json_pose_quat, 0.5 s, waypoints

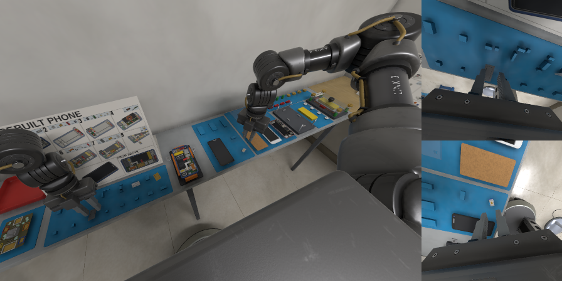R 427 -340 105, 0 0 -100, -87 -49 0, 19. L 412 304 25, -27 -1 -96, 9 -100 -2, 27. Base. Camera 121 -29 564, 59 -26 -77, -40 -92 0
{"right": {"position": [0.427, -0.340, 0.105], "rotation": [0.002, 0.863, -0.505, 0.000], "gripper": 0.019}, "left": {"position": [0.412, 0.304, 0.025], "rotation": [0.002, -0.990, -0.047, 0.136], "gripper": 0.027}, "base": [0.000, 0.000, 0.000]}

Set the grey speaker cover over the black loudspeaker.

{"right": {"position": [0.427, -0.341, 0.105]}, "left": {"position": [0.412, 0.312, 0.023], "rotation": [0.002, -0.990, -0.030, 0.139]}}
